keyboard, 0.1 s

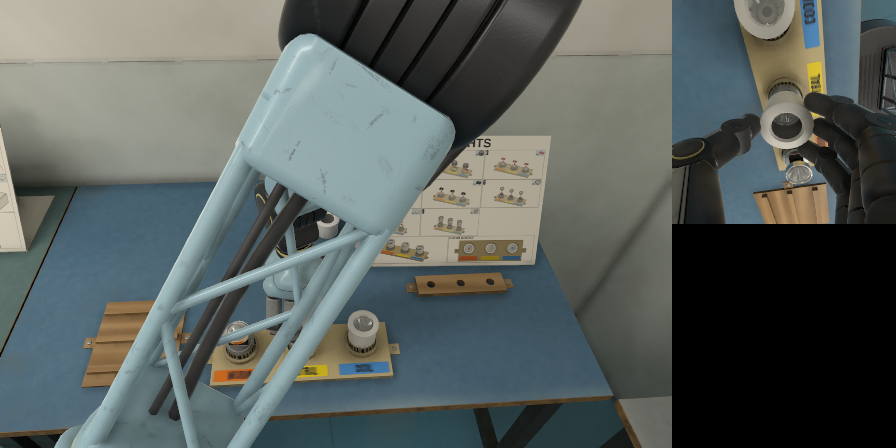R -50 749 488, 2 100 -1, -16 -1 -99, 53, tips 0 -37 176, 30 29 176, 0 40 178, -30 28 177. Base. Camera 873, 2 72 69, 100 -2 0

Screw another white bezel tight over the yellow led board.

> f3 x15 index 0 1 1
